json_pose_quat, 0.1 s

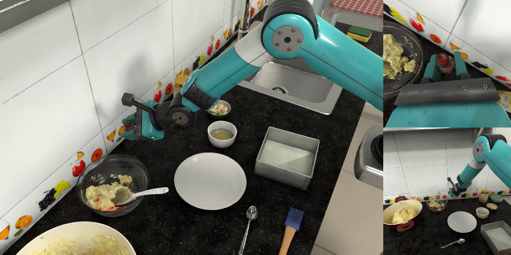R 865 100 128, 79 25 -56, 51 -77 39, 31. Camera 376 585 764, 37 -62 -69, -86 -52 0
{"arm": {"position": [0.865, 0.100, 0.128], "rotation": [0.044, 0.815, 0.339, 0.467], "gripper": 0.031}}

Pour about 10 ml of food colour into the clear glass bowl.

{"arm": {"position": [0.865, 0.140, 0.125], "rotation": [0.079, 0.784, 0.406, 0.463], "gripper": 0.000}}
